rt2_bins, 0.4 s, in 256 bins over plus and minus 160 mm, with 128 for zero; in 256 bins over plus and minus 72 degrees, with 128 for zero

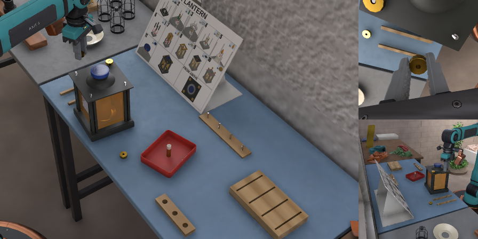R 615 -33 1044, 0 0 -100, -99 -12 0, 22. Base. Camera -427 -956 2105, 63 33 -70, 50 -86 4

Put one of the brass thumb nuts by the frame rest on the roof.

0 96 116 128 128 127 189 255 128 128 128
